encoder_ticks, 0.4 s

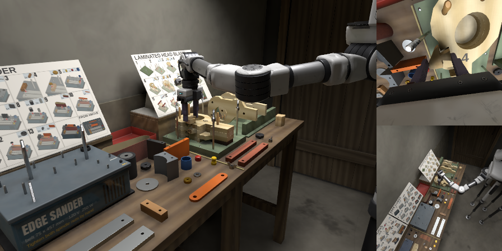R joints -60 82 83 87 98 96 -28, 787 169 934, 0 0 -100, 5 -100 0, 55. Torso joints 687. Base. Camera 110 920 1248, 64 -69 -33, -74 -67 -2
1364,2985,2995,3035,3166,3144,1726,55,687,0,0,2048

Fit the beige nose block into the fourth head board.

1362,2978,3002,3036,3172,3136,1725,45,687,0,0,2048
